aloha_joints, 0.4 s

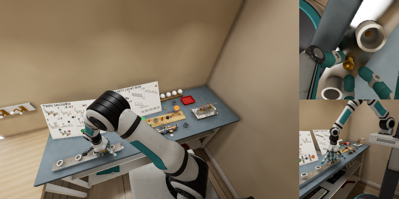R joints -47 48 102 0 30 71, 416 385 53, 0 0 -100, 91 -41 0, 30, tips 0 -23 146, 112 -36 130, 14 19 147, -13 19 146, -112 -37 130. Torso joints 863. Base. Camera 19 166 910, 66 -21 -72, -30 -95 0
[-0.821, 0.837, 1.786, 0.002, 0.521, 1.244, 0.19, 0.000, -0.023, 0.146, 0.112, -0.036, 0.130, 0.014, 0.019, 0.147, -0.013, 0.019, 0.146, -0.112, -0.037, 0.130, 0.863, 0.000, 0.000, 0.000]

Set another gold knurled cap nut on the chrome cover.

[-0.774, 0.681, 1.862, 0.002, 0.600, 1.193, 0.19, 0.000, -0.024, 0.146, 0.113, -0.036, 0.129, 0.014, 0.019, 0.146, -0.014, 0.019, 0.147, -0.112, -0.037, 0.130, 0.863, 0.000, 0.000, 0.000]
